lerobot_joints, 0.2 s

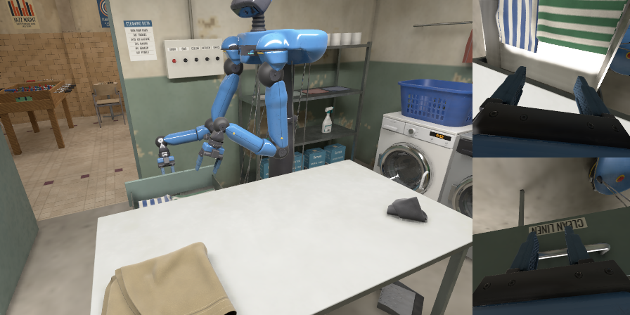R joints 11 17 66 34 -91 -102, 527 -175 749, 0 57 -82, -100 0 0, 44. L joints -10 -14 138 0 -103 99, 392 165 921, 37 -5 -93, -93 0 -37, 80. Torso joints 675. Base. Camera 702 1313 1476, -35 -85 -39, -92 39 -3
{"right_j1.pos": 10.8, "right_j2.pos": 17.4, "right_j3.pos": 66.3, "right_j4.pos": 33.9, "right_j5.pos": -91.0, "right_j6.pos": -102.3, "right_grip.pos": 47, "left_j1.pos": -9.6, "left_j2.pos": -13.7, "left_j3.pos": 138.4, "left_j4.pos": -0.4, "left_j5.pos": -102.8, "left_j6.pos": 98.5, "left_grip.pos": 85, "t1.pos": 674.8, "forward.pos": 0.0, "left.pos": 0.0, "turn_left.pos": 0.0}

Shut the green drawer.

{"right_j1.pos": 9.6, "right_j2.pos": 17.0, "right_j3.pos": 66.4, "right_j4.pos": 34.0, "right_j5.pos": -90.0, "right_j6.pos": -101.5, "right_grip.pos": 47, "left_j1.pos": -9.6, "left_j2.pos": -13.7, "left_j3.pos": 138.4, "left_j4.pos": -0.5, "left_j5.pos": -102.8, "left_j6.pos": 98.6, "left_grip.pos": 85, "t1.pos": 674.8, "forward.pos": 0.0, "left.pos": 0.0, "turn_left.pos": 0.0}
